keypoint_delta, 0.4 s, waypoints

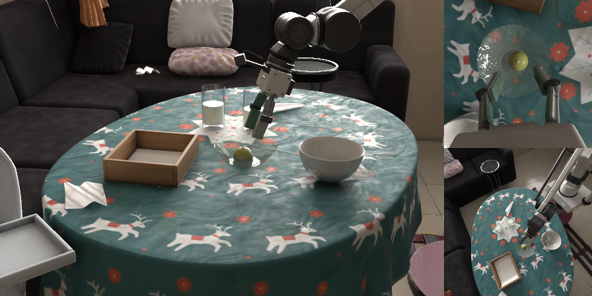R 80 469 1265, -34 94 -8, -21 0 98, 58. Camera 1268, 0 38 93, 100 -1 0

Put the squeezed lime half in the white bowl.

R494512499501500498499500498
